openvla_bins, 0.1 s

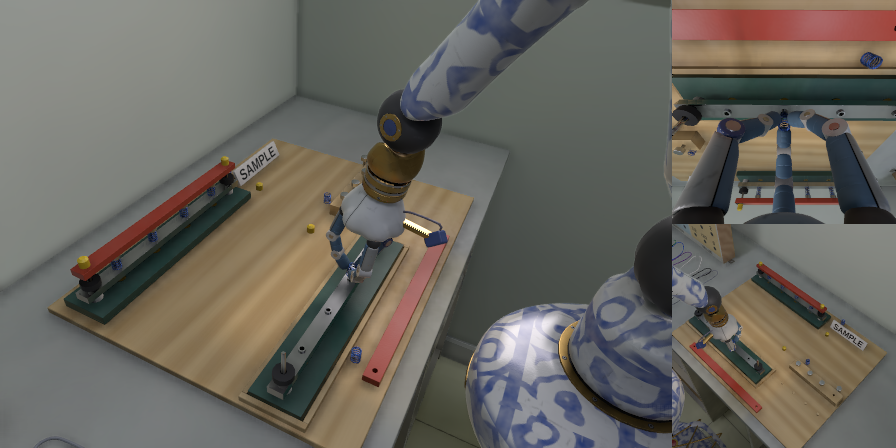R 27 62 720, -23 72 65, -81 23 -54, 10, tips 0 -13 146, 12 7 146, -11 7 146. Base. Camera 564, 6 -79 -61

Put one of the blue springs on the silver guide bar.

128 129 129 128 128 128 0 128 128 128 128 128 128 128 128 128 128 128 128
